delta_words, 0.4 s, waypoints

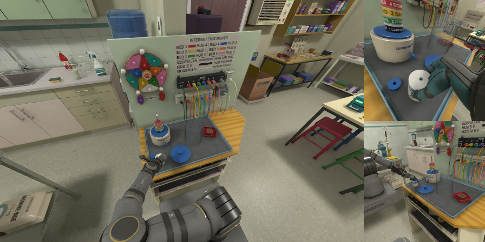R -141 712 395, -34 85 41, 77 0 63, 34, tips 13 6 104, 13 70 105, 6 37 62. Base. Head -18 44. Camera 766, 0 69 72, 100 0 0

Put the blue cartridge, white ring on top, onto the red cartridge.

R right 0 close 17t501510499i501490499m500500497 B500500500 E501500
